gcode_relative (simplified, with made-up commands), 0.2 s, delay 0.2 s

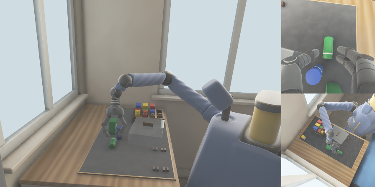R 611 278 73, -32 40 -86, 79 62 0, 52, tips 0 -38 176, 15 37 178, -15 36 178. Base. Camera -148 1041 672, 57 -77 -30, -79 -61 4

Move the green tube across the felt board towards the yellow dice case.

G91 G1 X-3.2 Y3.6 Z-7.6 A0.0 B0.0 C-0.2 S51.8
